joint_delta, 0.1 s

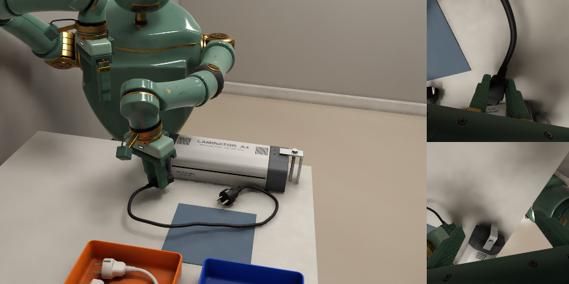R joints 152 24 -100 87 -97 123 -94, 538 -100 216, 0 0 -100, -91 -41 0, 110. L joints 114 -8 -70 34 125 -143 49, 683 38 47, -4 16 -99, -73 -68 -8, 24. Torso joints 103. Camera 1531 26 639, -86 14 -50, 13 99 6

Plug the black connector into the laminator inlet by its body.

L509486475448590470667476
